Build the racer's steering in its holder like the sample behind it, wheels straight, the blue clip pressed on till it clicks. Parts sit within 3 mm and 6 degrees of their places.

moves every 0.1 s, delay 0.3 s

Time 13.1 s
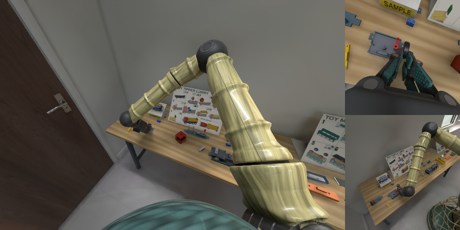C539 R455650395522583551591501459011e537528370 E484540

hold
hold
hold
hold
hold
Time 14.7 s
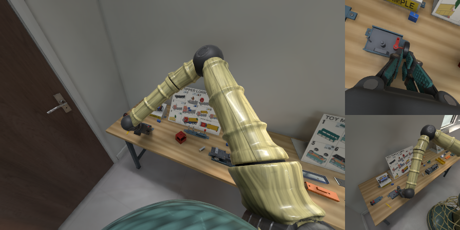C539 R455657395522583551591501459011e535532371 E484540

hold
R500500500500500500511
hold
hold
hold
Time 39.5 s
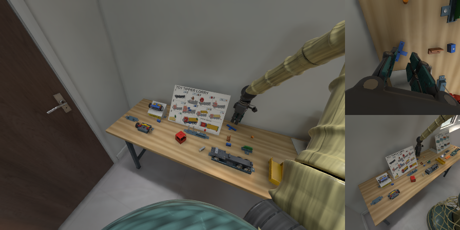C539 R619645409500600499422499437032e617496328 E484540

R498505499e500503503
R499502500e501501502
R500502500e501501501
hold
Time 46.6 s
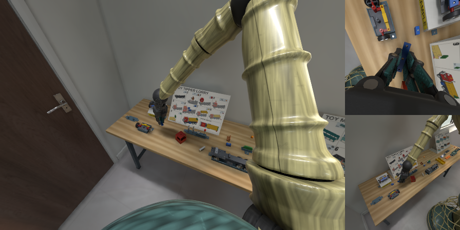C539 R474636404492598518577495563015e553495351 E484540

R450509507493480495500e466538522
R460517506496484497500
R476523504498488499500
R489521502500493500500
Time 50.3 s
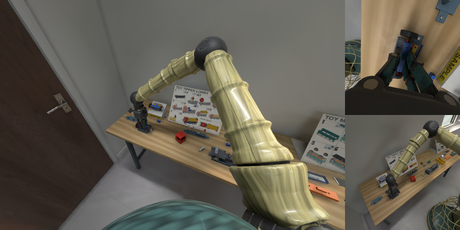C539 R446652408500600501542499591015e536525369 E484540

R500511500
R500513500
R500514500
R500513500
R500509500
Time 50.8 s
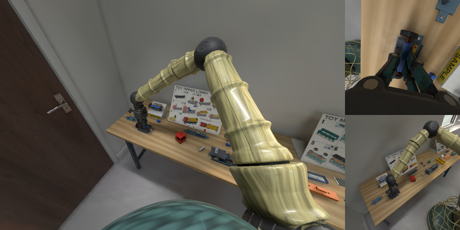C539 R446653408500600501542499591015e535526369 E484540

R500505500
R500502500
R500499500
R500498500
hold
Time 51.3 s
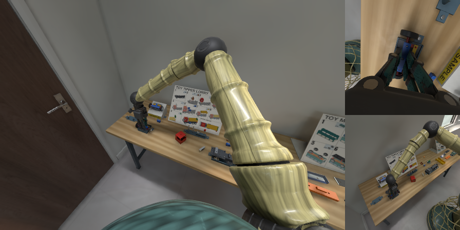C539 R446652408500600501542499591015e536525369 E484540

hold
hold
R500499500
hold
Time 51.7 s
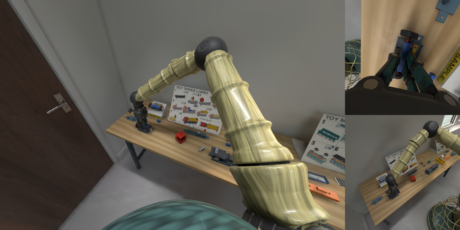C539 R446652408500600501542499591015e536525368 E484540

hold
hold
R500501499
R500502499500500500511
R500502500
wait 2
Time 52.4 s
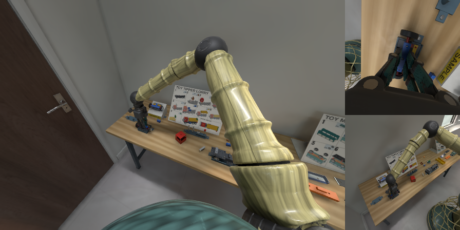C539 R446652408500600501542499591015e536525368 E484540

R500498499
R500491499
R500483499501500500500e502487494
R504477494506500504500e509472487
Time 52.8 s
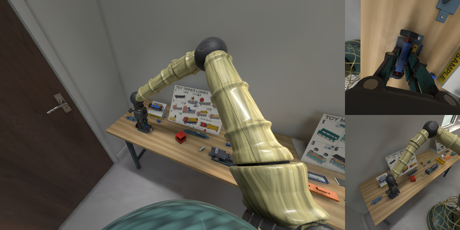C539 R446653408500600501542500591026e536526368 E484540

R509475487512500508500
R514476481517500511500
R516480478519500512534
R512486481515500510500
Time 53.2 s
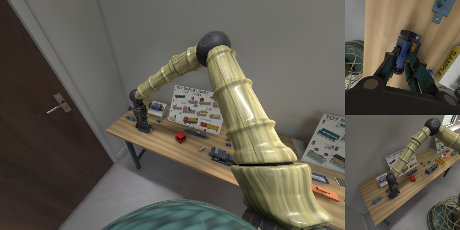C539 R447645406496600507542495591026e540514363 E484540

R507491487509500507500
R505495493506500505500
R506495495506500504500
R507494493506500503500e477480475
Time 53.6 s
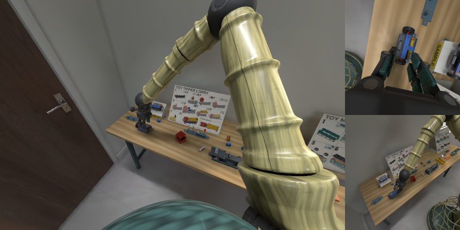C539 R453637399481593530543481588060e536492348 E484540

R505493491506500503500e493487486
R506496492506500504500e518498503
R507496492506500505500
R505495495505500504500
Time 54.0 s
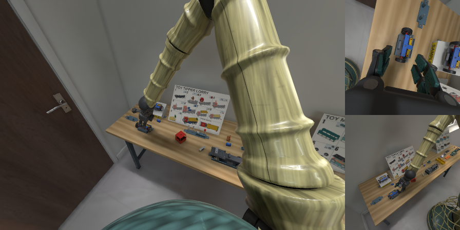C539 R456635396475589538545475586060e529484338 E484540

R501496498503500502500
hold
hold
hold
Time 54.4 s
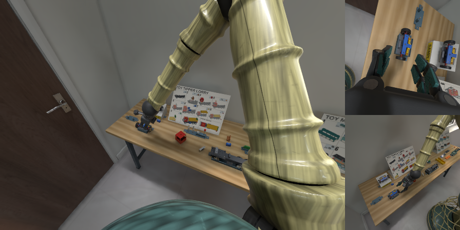C539 R457633392470584545546471584060e540487343 E484540

hold
hold
R500500500
R501500500
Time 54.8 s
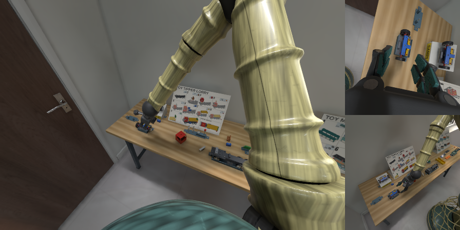C539 R457633392470584545546471584060e541487344 E484540

hold
hold
hold
hold
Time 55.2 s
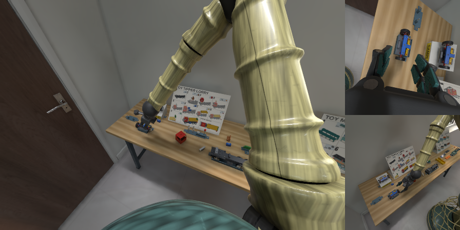C539 R457633393470584545546471584060e541487344 E484540

hold
hold
hold
hold
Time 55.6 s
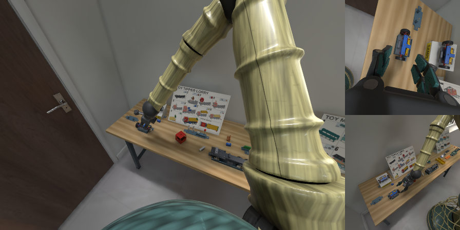C539 R457633393470584545546471584060e541487344 E484540

hold
hold
hold
hold
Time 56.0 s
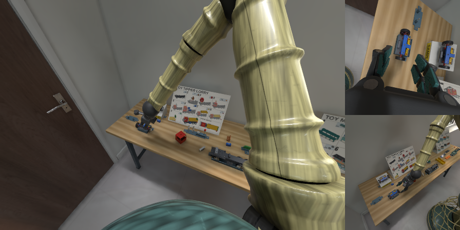C539 R457633393470584545546471584060e542487344 E484540

done
